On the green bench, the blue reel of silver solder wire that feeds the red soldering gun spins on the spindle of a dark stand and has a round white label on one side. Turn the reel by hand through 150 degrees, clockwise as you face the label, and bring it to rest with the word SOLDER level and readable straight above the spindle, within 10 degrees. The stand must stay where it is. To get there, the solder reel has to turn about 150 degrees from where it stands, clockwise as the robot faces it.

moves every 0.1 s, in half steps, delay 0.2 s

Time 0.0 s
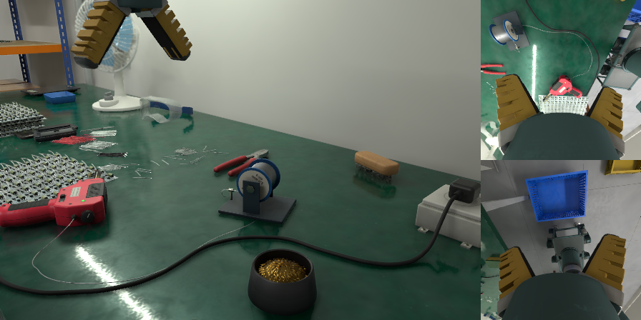C519 R448509197500600500429500429087e377417211 L467512379500600500429500429087e422406336

hold
L508510506500496500500
L522526514501492498500
L539548525501486498500
L550566533503478500500
L558574539503474500500
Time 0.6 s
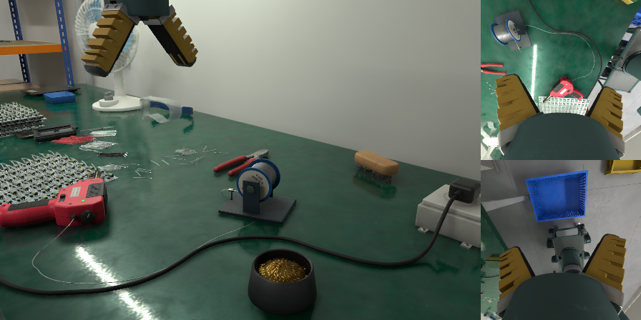C519 R448509197500600500429500429087e377417211 L472518382501600501434501425087e428409340

L559576538502474497500
L558578536502474497500
L556578535504476498500
L548572532504478498500
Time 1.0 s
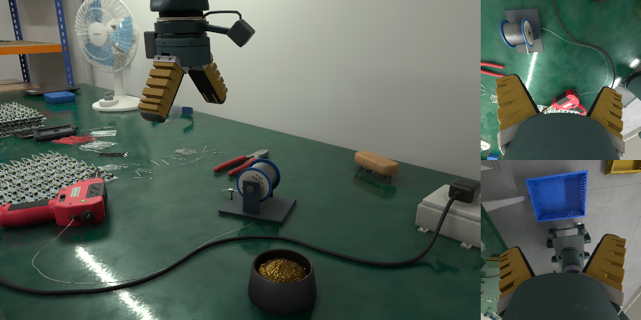C519 R448509197500600500429500429087e377417211 L482532389501600502447502415087e439418348

L539562525504480498500
L523544516502486497500
L511524505501492498500
L503510502
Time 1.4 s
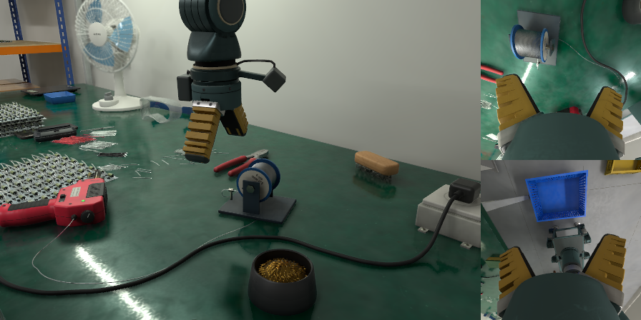C519 R448509197500600500429500429087e377417211 L492547395502600504461505408087e452434355

hold
hold
hold
L498512499
L498524499
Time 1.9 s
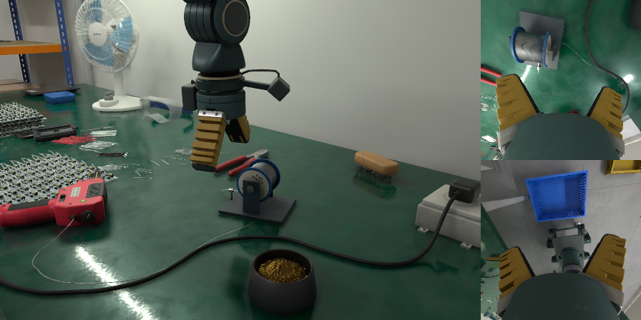C519 R448509197500600500429500429087e377417211 L492548396502600505463505407087e452435355

L501538498
L507542497
L508540496
L511532495
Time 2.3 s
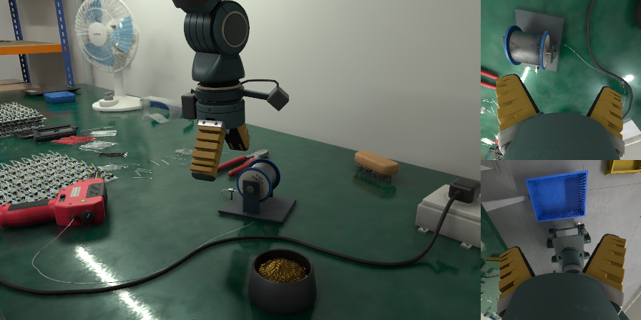C519 R448509197500600500429500429087e377417211 L492553396502600505463505407087e454438356

L508520496
L507508497
L508500496
L511498495
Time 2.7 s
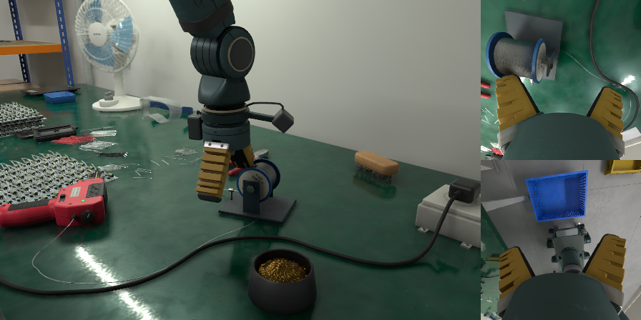C519 R448509197500600500429500429087e377417211 L494560395502600505463505407087e457443358

L515496493
L519496491
L521498491
L521502491
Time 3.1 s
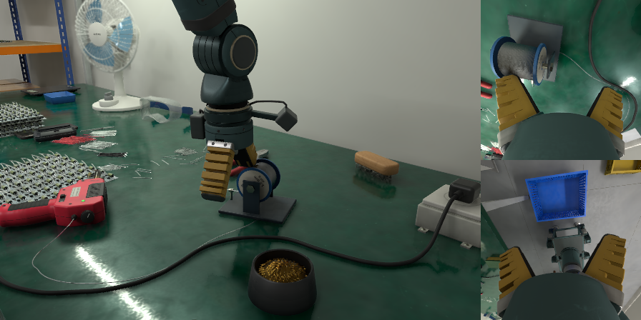C519 R448509197500600500429500429087e377417211 L496558394502600506463506407087e458442356

L521504491
L521504491
L520504492
L521504491
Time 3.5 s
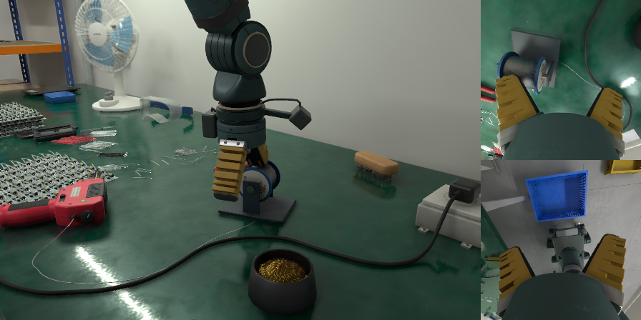C519 R448509197500600500429500429087e377417211 L501558392502600505463506407087e460443355

L519508491
L519512491
L512512494
L508510496
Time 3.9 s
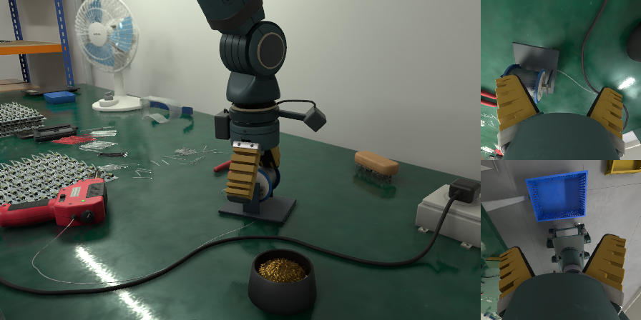C519 R448509197500600500429500429087e377417211 L505558390502600506462506408087e462445353

hold
L499504502
hold
hold
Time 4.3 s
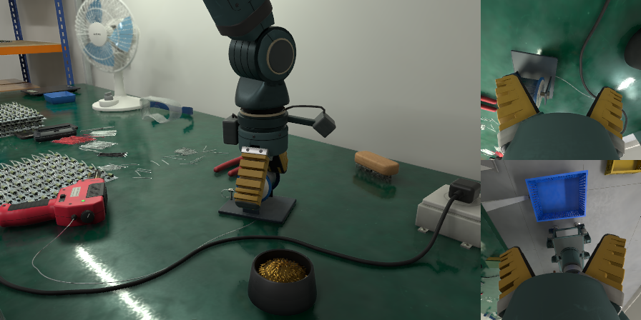C519 R448509197500600500429500429087e377417211 L507560389502600505462506408087e463446353

L502490497
L507474493
L508454489
L503444485
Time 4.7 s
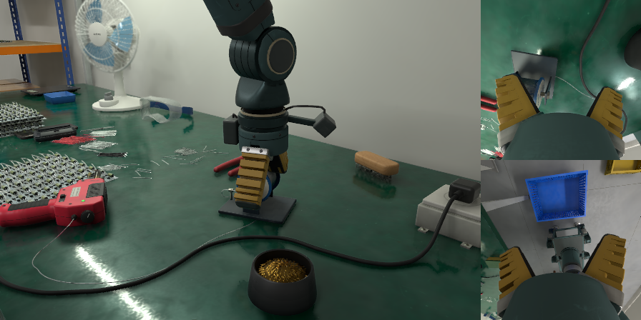C519 R448509197500600500429500429087e377417211 L508558389502600505462505408087e463445352

L499438484
L494438484
L493450485
L494462488
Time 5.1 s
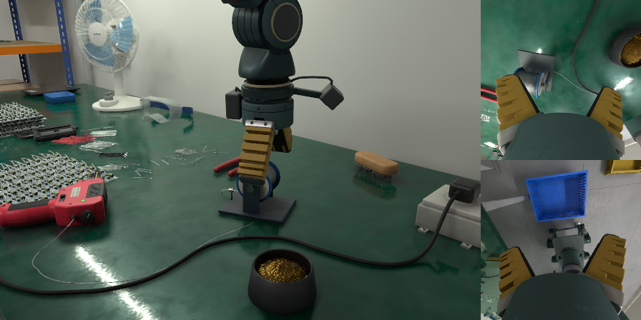C519 R448509197500600500429500429087e377417211 L508546386502600505463505407087e458436349

L499480494
L500494500500500500500
hold
hold
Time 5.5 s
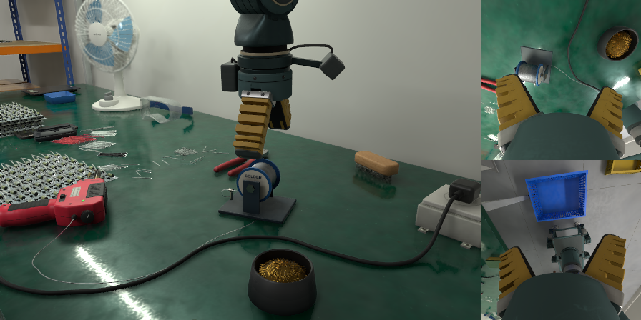C519 R448509197500600500429500429087e377417211 L507540384502600505463505407087e456432347

hold
hold
hold
hold
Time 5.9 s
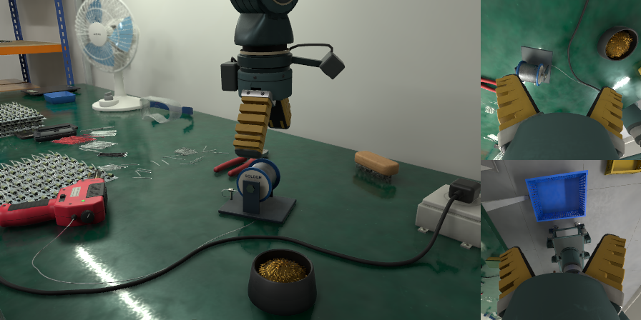C519 R448509197500600500429500429087e377417211 L507540384502600505463505407087e456432347

hold
hold
hold
hold
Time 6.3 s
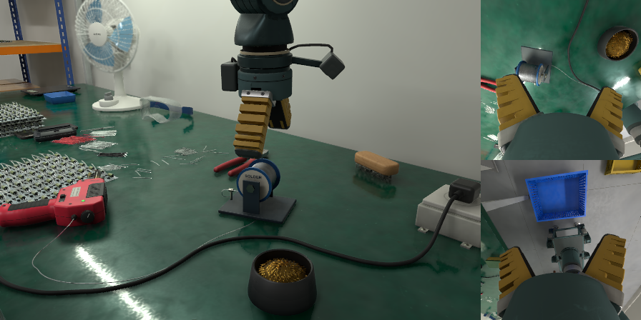C519 R448509197500600500429500429087e377417211 L507540384502600505463505407087e456432347

done
